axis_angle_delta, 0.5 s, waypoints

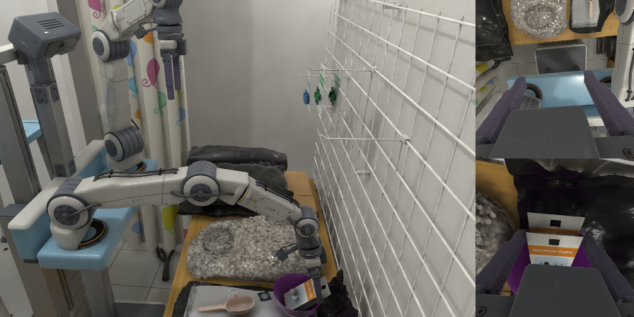R 924 -138 97, 21 2 -98, 8 -100 0, 80. L 506 41 633, 0 0 -100, 0 -100 0, 80. Camera 738 -932 918, -5 89 -45, 100 6 0

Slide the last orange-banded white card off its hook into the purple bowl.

right position: -4.7 -0.1 9.1; rotation: 0.38 -0.88 -0.27 0.1
left position: 0.0 0.0 0.0
